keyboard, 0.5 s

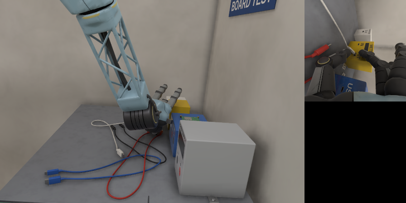R 66 321 866, 29 33 90, 25 -93 26, 22, tips 0 -25 176, 30 113 166, 0 21 178, -30 115 165. Camera 378, 2 29 96, 100 -7 0

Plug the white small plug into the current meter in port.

> a6 r16 s11 thumb 0 1 0 index 0 6 -5 ring 0 4 -4
